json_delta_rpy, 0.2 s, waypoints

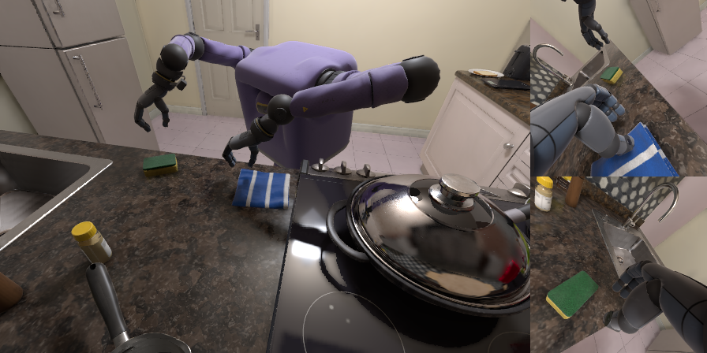R 643 19 102, -1 -1 -100, 99 -17 -1, 35, tips 17 15 106, 26 66 106, 7 66 106. L 489 260 36, 4 -5 -100, -75 66 -6, 36, tips 17 -15 105, 26 -66 106, 7 -66 106. Camera 783 766 430, -48 -63 -61, -80 60 1

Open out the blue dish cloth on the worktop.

{"right": {"position": {"x": -1.5, "y": 0.1, "z": -13.4}, "rotation": {"roll": 0.0, "pitch": 0.1, "yaw": 0.0}, "thumb": {"thumb_x": 0.1, "thumb_y": -0.4, "thumb_z": 0.0}, "index": {"index_x": 0.0, "index_y": 0.8, "index_z": 0.4}, "middle": {"middle_x": 0.0, "middle_y": 0.8, "middle_z": 0.4}}, "left": {"position": {"x": -1.2, "y": 0.3, "z": -13.9}, "thumb": {"thumb_x": 0.1, "thumb_y": 0.4, "thumb_z": 0.0}, "index": {"index_x": 0.0, "index_y": 0.0, "index_z": -0.2}, "middle": {"middle_x": 0.0, "middle_y": 0.0, "middle_z": -0.2}}}
